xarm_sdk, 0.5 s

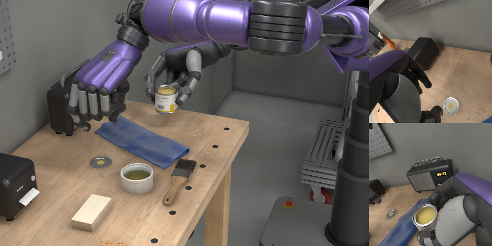R 627 418 104, 3 81 -59, 100 -4 -1, 63, tips 25 36 218, 41 124 219, 11 126 219, -18 75 98, -39 73 89. L 712 710 139, 2 0 -100, -48 -87 -1, 37, tips 27 -38 209, 26 -126 210, 11 -76 130, -17 -70 116, -37 -69 105. Camera -31 2022 940, 31 -82 -48, -94 -35 0
right.set_servo_cartesian([626.8, 417.7, 103.9, -179.0, -54.2, 86.7])
right.set_gripper_position(318)
right.move_thumb(24.8, 35.8, 217.5)
right.move_index(41.3, 123.9, 219.2)
right.move_middle(11.0, 125.9, 219.3)
right.move_ring(-18.0, 74.9, 98.0)
right.move_little(-38.9, 73.3, 88.8)
left.set_servo_cartesian([712.4, 710.3, 139.0, -179.3, -0.8, -29.0])
left.set_gripper_position(189)
left.move_thumb(26.6, -37.6, 208.9)
left.move_index(26.5, -126.0, 210.0)
left.move_middle(10.7, -76.4, 129.7)
left.move_ring(-17.2, -70.1, 115.6)
left.move_little(-37.4, -68.7, 104.5)

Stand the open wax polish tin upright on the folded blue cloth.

right.set_servo_cartesian([599.0, 531.7, 112.0, -179.7, -54.0, 92.5])
right.set_gripper_position(241)
right.move_thumb(29.8, 75.8, 207.5)
right.move_index(38.7, 103.6, 214.5)
right.move_middle(10.4, 106.7, 213.3)
right.move_ring(-18.4, 75.4, 97.5)
right.move_little(-38.1, 73.2, 88.9)
left.set_servo_cartesian([620.3, 732.3, 212.1, -179.8, -0.2, -28.9])
left.set_gripper_position(188)
left.move_thumb(26.7, -37.7, 208.9)
left.move_index(26.1, -126.6, 210.7)
left.move_ring(-17.3, -70.4, 115.5)
left.move_little(-37.0, -68.7, 104.5)
